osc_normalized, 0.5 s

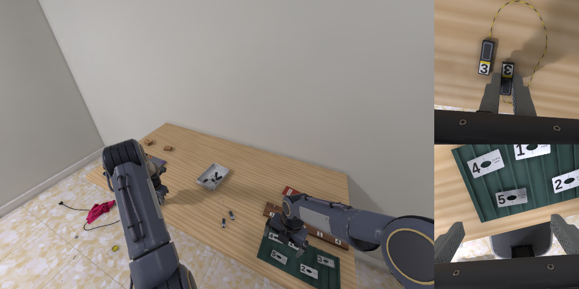R 441 69 921, 0 0 -100, 0 -100 0, 110. L 316 643 825, 7 2 -100, 24 -97 0, 14. Camera 42 57 1604, 64 50 -59, 62 -79 0

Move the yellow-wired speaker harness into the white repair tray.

[0.000, 0.000, 0.000, 0.000, 0.000, 0.000, -1.00, 0.102, 0.149, 0.693, -0.009, 0.001, 0.148, 0.81]
